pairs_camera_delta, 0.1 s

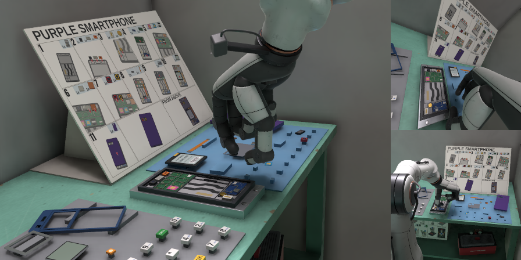R 77 48 771, 8 96 27, -41 -21 89, 21, tips 23 34 156, 25 91 157, 9 62 105, -14 57 94, -30 55 85. Base. Camera 1098, -5 -95 -30

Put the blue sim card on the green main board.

position x=+9 y=-4 z=+13 rotation rx=+1.4 ry=+6.5 rz=+2.4 grip=-9 thumb thumb_x=+1 thumb_y=+8 thumb_z=-2 index index_x=+1 index_y=-3 index_z=+0 middle middle_x=+0 middle_y=+0 middle_z=+0 ring ring_x=+0 ring_y=+0 ring_z=+0 little little_x=+1 little_y=+0 little_z=+0 | base forward=+0 left=+0 turn_left=+0.0
